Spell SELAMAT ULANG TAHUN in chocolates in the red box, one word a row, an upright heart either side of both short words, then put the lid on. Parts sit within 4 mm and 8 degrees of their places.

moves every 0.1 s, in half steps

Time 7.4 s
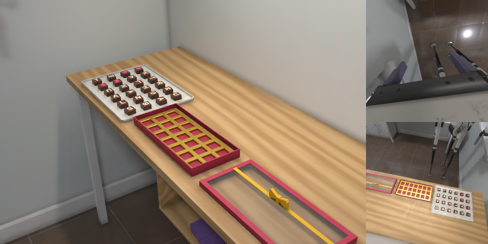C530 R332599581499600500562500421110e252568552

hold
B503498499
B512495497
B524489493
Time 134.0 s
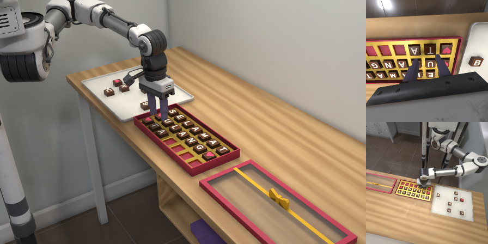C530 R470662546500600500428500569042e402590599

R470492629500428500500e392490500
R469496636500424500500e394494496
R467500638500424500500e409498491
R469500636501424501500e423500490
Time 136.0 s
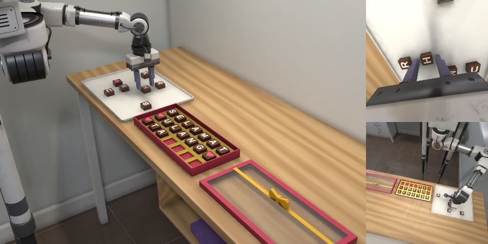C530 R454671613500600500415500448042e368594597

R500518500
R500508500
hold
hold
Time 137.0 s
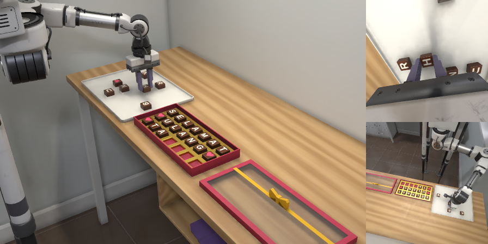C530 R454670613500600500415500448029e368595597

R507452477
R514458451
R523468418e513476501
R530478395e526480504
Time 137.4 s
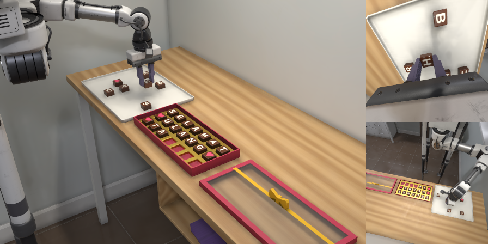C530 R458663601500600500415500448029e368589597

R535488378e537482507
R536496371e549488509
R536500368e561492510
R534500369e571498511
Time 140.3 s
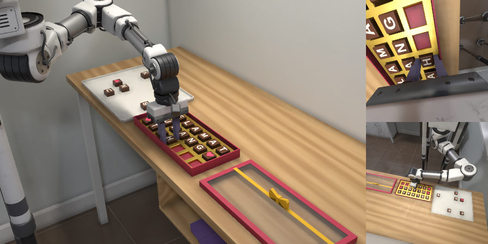C530 R479673524500600500415500448035e426593594

hold
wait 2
R500480500
R497460503
R487452520e471470506
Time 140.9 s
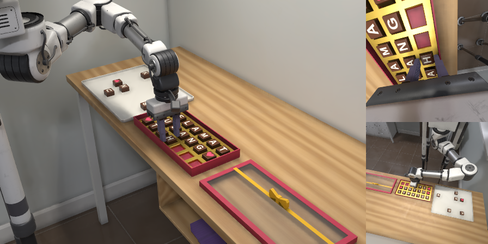C530 R479669524500600500415500448035e425591594

R474460541500500500507e444470514
R455470567e408476522
R439480588e372482525
R430490601e354488519
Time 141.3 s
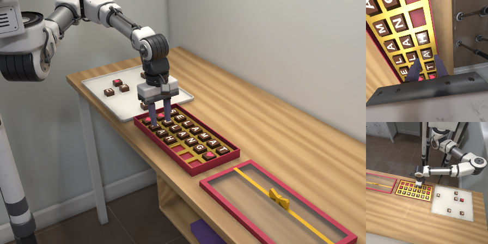C530 R471662537500600500415500448035e407586598

R428496607e350492508
R426500609501498501500e353494496
R425502610e359496483
R425502610e366496473
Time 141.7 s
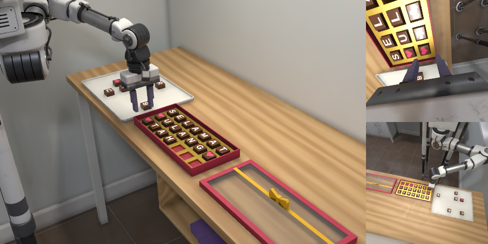C530 R456662558500600500415500447042e377585598

R426500611e375496465
R426500611e388498460
R425500610e401500457
R426502609e414502458
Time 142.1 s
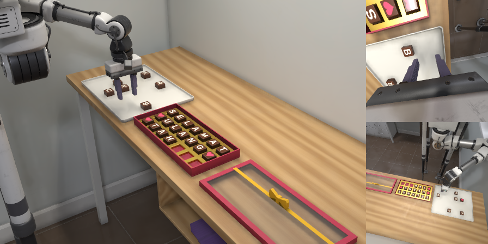C530 R441662581500600499415500447042e353585590

R426506609501498501500e430504461
R429510606e440504465
R433514598e453510471
R446518581e471516482
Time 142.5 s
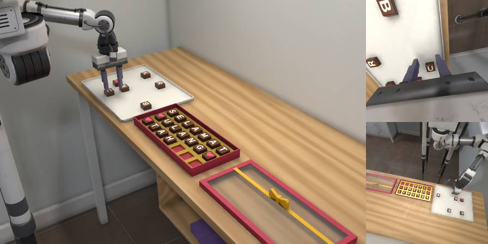C530 R426664602500600499416500446042e340586583

R461520559e482514490
R480514531e491506495
R493504510
hold
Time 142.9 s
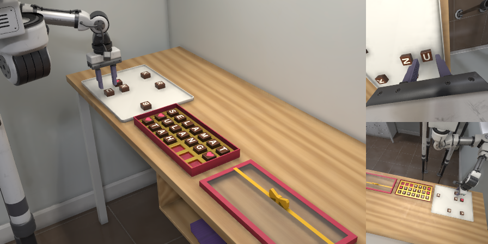C530 R421666610500600499416500446042e338588581

hold
hold
R501514499
R503528497
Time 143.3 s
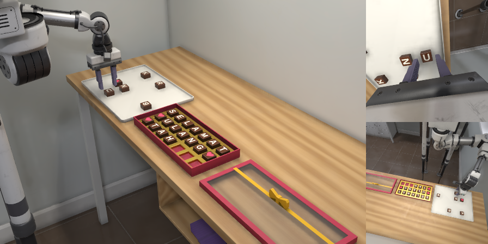C530 R421668609500600500416499446042e338589582

R501532499
R501526501501502499485
R500516500
R500508500500500500500
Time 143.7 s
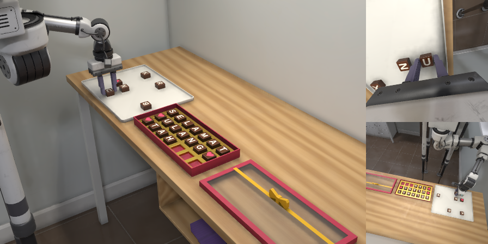C530 R421673609500600500415500447030e338592582

R500502500
hold
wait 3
R500482500
R503462497500498500500
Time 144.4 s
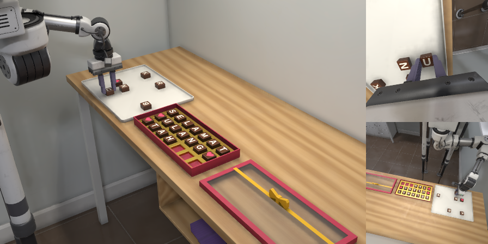C530 R421670609500600500416500446029e338592582

R513452482500492500500e504468498
R528458460500482500500
R546468434500470500500
R559478413500460500500e537482522
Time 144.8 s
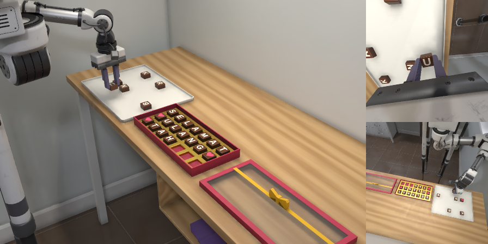C530 R428663600500600500425500434029e340586583

R567490399500452500500e553484531
R571496394499450499500e567488536
R574500391497448500500e576492541
R572500393497448500500e591496542
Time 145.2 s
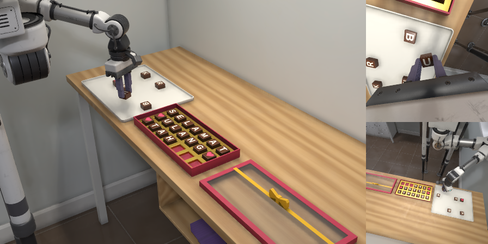C530 R442662578500600500452500412029e353583590

R572500390499448499500e601498540
R572500390499448499500e612498537
R571500392497448500500e626500530
R572500393497448500500e637500521
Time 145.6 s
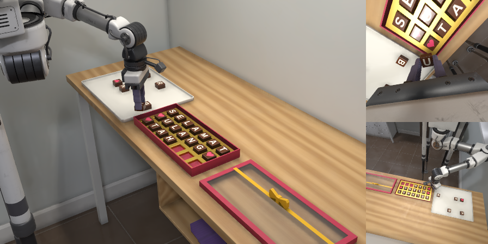C530 R457662557500600500486500401029e376583597

R572500393499448499500e641500511
R572500393500448500500e647504501
R572502393500448500500e650506490
R572504393497448500500e645508477
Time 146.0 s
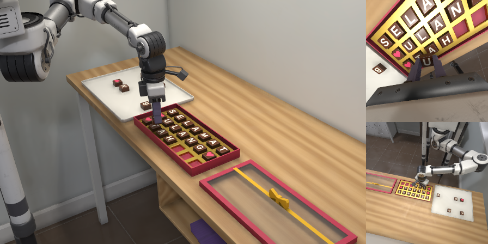C530 R472662535500600501522501402029e407583598

R570508396497450500500e640510465
R564510402499454499500e627514458
R553512421500464500500e600512461
R537512444500472500500e569510468
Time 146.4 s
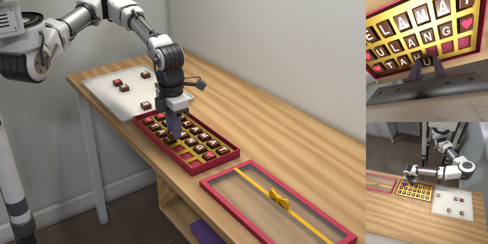C530 R484664517499600500549501413029e432585590

R518508471499484499500e533508484
R507502490e508504497
hold
hold
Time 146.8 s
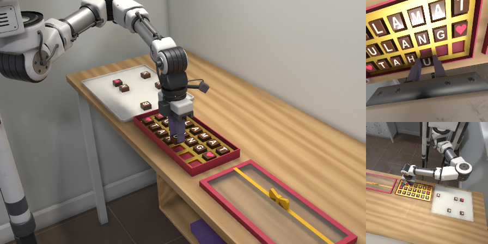C530 R485665515500600500553500415029e437586588

R500500500
R501506501
R503516503
R502524504
R499526501
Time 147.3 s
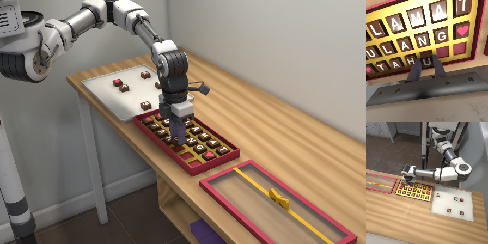C530 R486668515500600500553500415029e437588588

R500522500
R500518500
R500514500
R500510500
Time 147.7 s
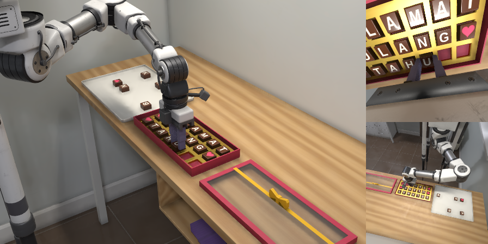C530 R486672515500600500553500415029e437590588

R500506500500502500506
hold
hold
R500500500
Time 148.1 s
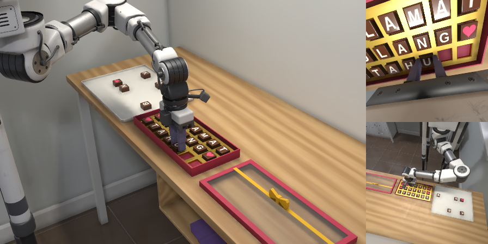C530 R486672515500600500552500415029e438591588

hold
hold
hold
hold
R500480500e497480497
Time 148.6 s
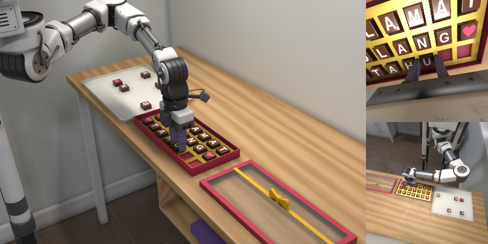C530 R486672515500600500552500415035e438591588

R497460503e492474500
R490452520e471472511
R480458544500500500507e447474523
R464472573e417480533
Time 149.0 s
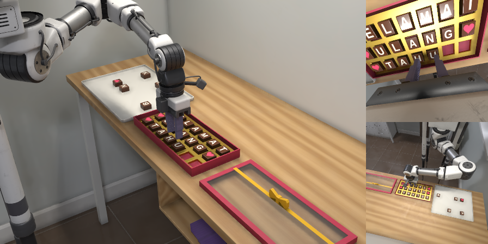C530 R483663521500600500552500415035e432585590

R454482593e387482541
R446492608e370490539
R445498615e366494530
R442500618e365492518
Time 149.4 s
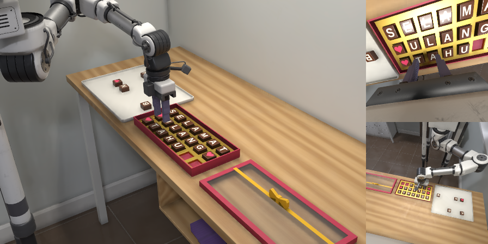C530 R472662543500600499552499415042e407583598

R441500616501502501500
R441500616
R444500616
R444500616e393498484
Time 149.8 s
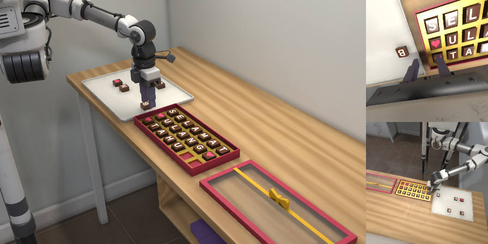C530 R460662566500600499551499414042e381583598

R441500616503502500500e401494478
R441500616e411496476
R442500618e422502476
R444504616e437506478
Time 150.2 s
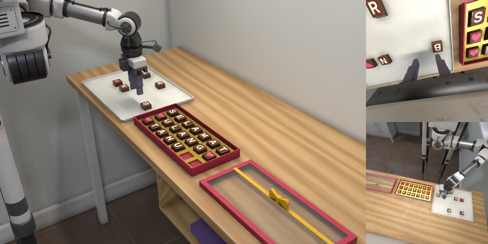C530 R448662590500600500550500414042e362583594

R442506615e444510479
R442510612e457512482
R446514605501502501500e468514487
R459518584e481516494
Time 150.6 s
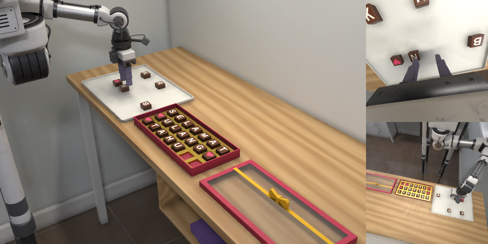C530 R437664611500600500550500413042e353585590

R470520560e487514496
R483514533
hold
hold
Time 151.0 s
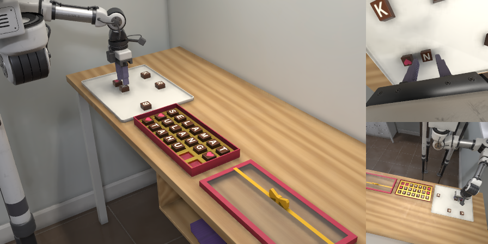C530 R434666617500600500550500413042e351588590

R501500499
hold
R501508501
R501520501
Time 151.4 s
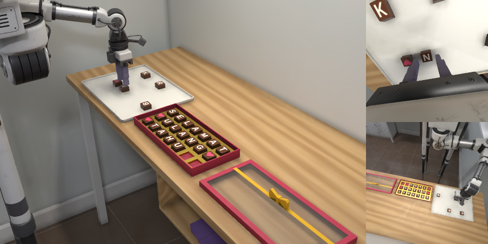C530 R434667617499600500550500413042e351588590

R501530501
R501530501
R501522501500500500485
R500512500
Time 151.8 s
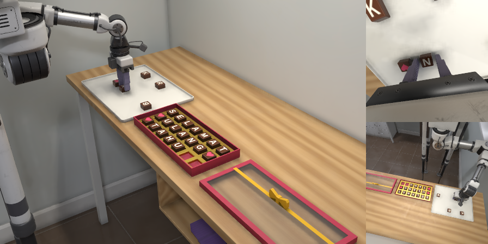C530 R435673618500600500550500413042e352591591

hold
hold
hold
hold
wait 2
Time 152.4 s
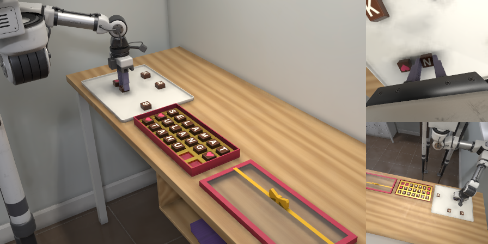C530 R435673618499600500550500413029e352591591

R500480500
R501460496e498476496
R512452478e501466496
R523458454e508472500
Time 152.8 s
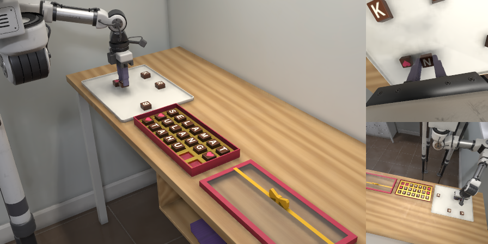C530 R435667616500600500550500413029e352587590

R541470421e517476505
R553478397e530482511
R562488381499500499500e542484516
R564496375e556490521
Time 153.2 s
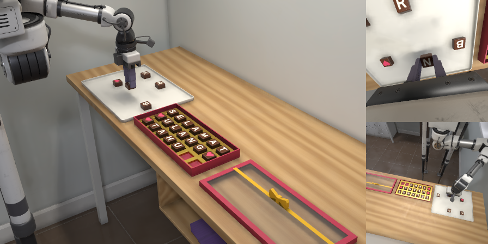C530 R445662597500600500550500413029e357583592

R564500372499498499500e572494525
R566500371e586500527
R566500371e602498525
R566500371e613500521
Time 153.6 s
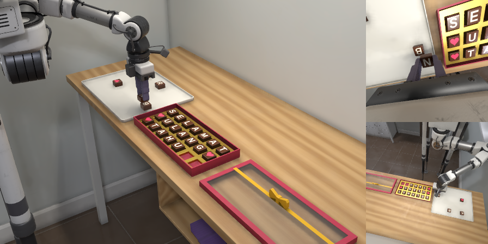C530 R458662571500600500550500414029e374582597

R564500372499498501500e623500516
R564500372e632504509
R564500372e640502497
R564500372e642504486
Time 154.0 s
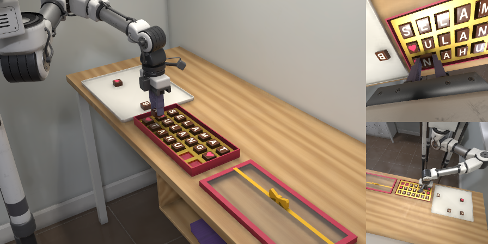C530 R471662545499600500551501414029e402582598

R564502372499498499500e644506471
R564504372e645512459
R562506378e639514448
R556508387e626512438
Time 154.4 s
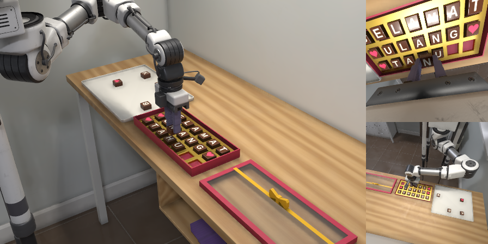C530 R484662520500600500552501415029e432584590

R546512407
R533514433
R518508465
R508502488
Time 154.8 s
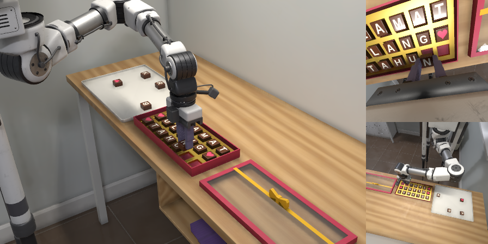C530 R491665505500600500552501415029e447587581

hold
hold
R500512500500498500500
R501524501
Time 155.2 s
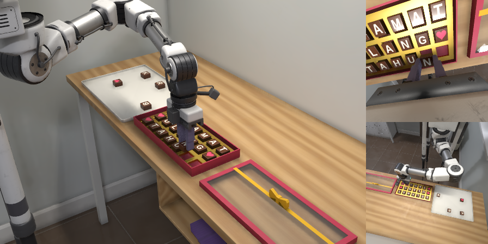C530 R492666505500600500553500415029e447587581

R501528501500498500500
R501524501
R500520500
R500516500e503500497
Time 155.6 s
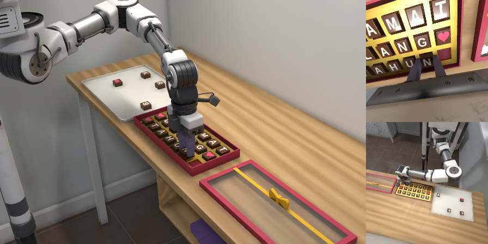C530 R492671505500600500553500415029e448590581

R500512500e503498497
R500508500500500500506
hold
hold
